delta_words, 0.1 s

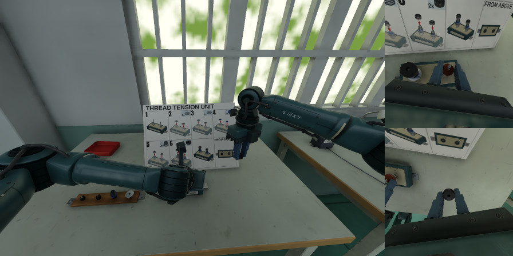R 173 311 390, 1 100 0, 89 0 45, 24. L -1 374 360, 18 65 74, 97 0 -24, 25. Base. Camera 449, 0 46 89, 100 0 0

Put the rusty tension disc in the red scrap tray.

R right 0 tipaway 0 close 9 L up 10 close 6 B500500500
